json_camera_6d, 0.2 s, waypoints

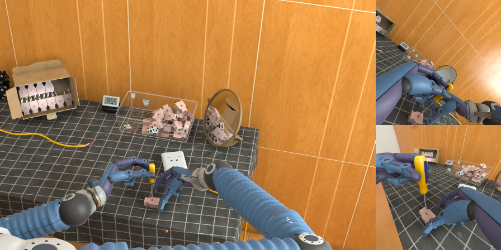R -85 220 1788, -64 69 34, -26 -62 74, 37, tips 15 4 144, 15 78 142, 6 35 80, -9 31 70. L -111 135 1708, 99 -8 15, 17 66 -73, 13, tips 18 -27 145, 24 -55 142, 7 -54 142, -9 -29 61. Camera 1936, 3 -77 -64
{"right": {"position": [-0.085, 0.220, 1.788], "rotation": [-0.719, -0.388, -0.576, -0.263, -0.616, 0.743], "gripper": 0.037, "thumb": [0.015, 0.004, 0.144], "index": [0.015, 0.078, 0.142], "middle": [0.006, 0.035, 0.080], "ring": [-0.009, 0.031, 0.070]}, "left": {"position": [-0.111, 0.135, 1.708], "rotation": [0.043, -0.747, -0.664, 0.166, 0.660, -0.732], "gripper": 0.013, "thumb": [0.018, -0.027, 0.145], "index": [0.024, -0.055, 0.142], "middle": [0.007, -0.054, 0.142], "ring": [-0.009, -0.029, 0.061]}}

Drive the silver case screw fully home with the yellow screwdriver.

{"right": {"position": [-0.085, 0.220, 1.788], "rotation": [-0.719, -0.388, -0.576, -0.263, -0.615, 0.743], "gripper": 0.037, "thumb": [0.015, 0.004, 0.144], "index": [0.015, 0.078, 0.142], "middle": [0.007, 0.035, 0.080], "ring": [-0.009, 0.031, 0.070]}, "left": {"position": [-0.112, 0.136, 1.710], "rotation": [0.044, -0.749, -0.662, 0.049, 0.663, -0.747], "gripper": 0.000, "thumb": [0.018, -0.057, 0.141], "index": [0.021, -0.040, 0.136], "middle": [0.005, -0.041, 0.135], "ring": [-0.009, -0.029, 0.061]}}
